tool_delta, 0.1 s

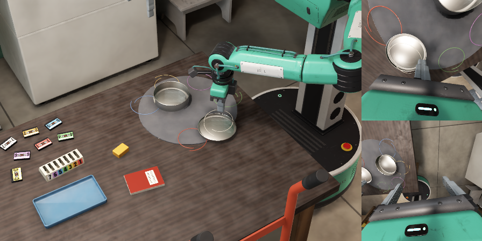R -157 1136 1682, 0 100 0, -60 0 80, 110. L 104 1341 1400, 0 100 0, 29 0 96, 0. Camera 1393, -1 71 71, 100 2 0

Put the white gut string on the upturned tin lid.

R500500500 L502499517500500500501
